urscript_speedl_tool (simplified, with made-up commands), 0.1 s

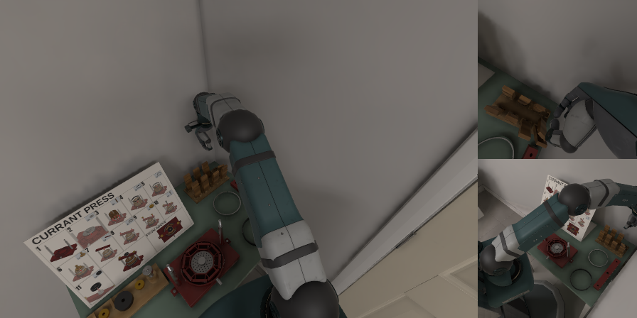R -132 681 702, 26 91 -33, -48 42 77, 1, tips 17 31 106, 19 51 107, 6 43 70. Base. Camera 875, 0 72 69, 100 0 0

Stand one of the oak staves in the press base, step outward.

speedl(in_tool([0.119, -0.120, 0.086, 0.11, 0.71, 0.96]), a=5)
rq_move(255)
set_thumb([0.000, 0.023, 0.001])
set_index([0.000, 0.000, 0.000])
set_middle([0.000, 0.000, 0.000])
set_base([0.000, 0.000, 0.00])
